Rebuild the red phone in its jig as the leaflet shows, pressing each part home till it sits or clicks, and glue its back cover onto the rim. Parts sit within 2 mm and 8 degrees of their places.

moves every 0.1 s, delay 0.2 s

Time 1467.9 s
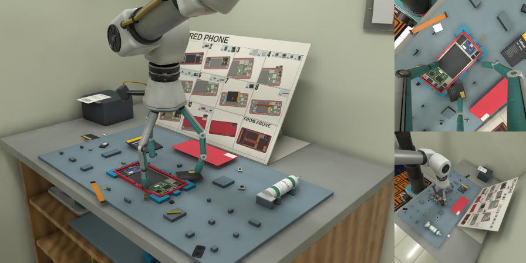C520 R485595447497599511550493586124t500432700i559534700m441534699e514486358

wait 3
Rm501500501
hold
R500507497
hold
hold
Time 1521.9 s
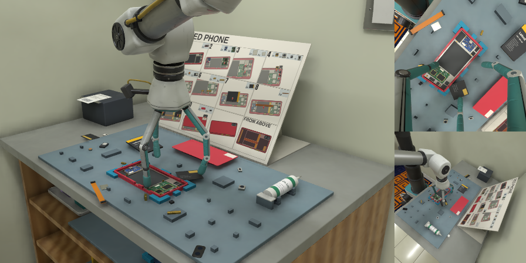C520 R487595446496599510556494583123t500432699i559534700m441534699e514486358

hold
hold
Rm500500501
hold
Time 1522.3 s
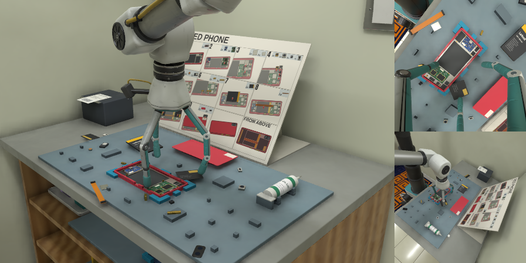C520 R487595446496599509556494583123t500432700i559534700m441534699e514486358

hold
hold
R497507498
R496502498502498499500
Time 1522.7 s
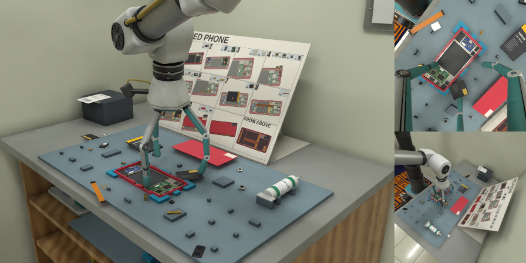C520 R487595446497599510556494583124t500431700i559534700m441534700e514486358

R495498499503497498500m499501500
R496497499503497498500
R497497499502498499500
hold
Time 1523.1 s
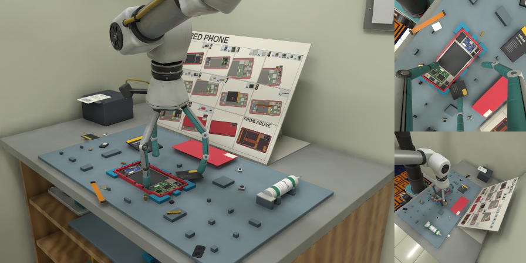C520 R487595446497599511554493584124t500431700i559534700m440534700e514486357

R498500500t500500499m501500500
R498505500
R499509500
R499510499500502500500
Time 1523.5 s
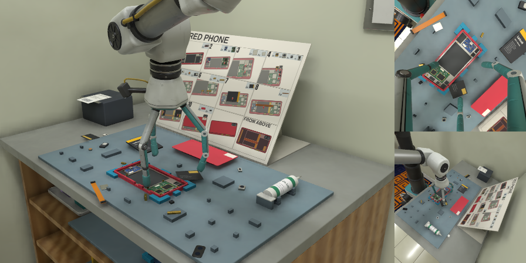C520 R487594446497599512553491584124t500431700i559534700m441535700e514486356

R501507498500504500500
R501507498500504500500t500501501
hold
hold
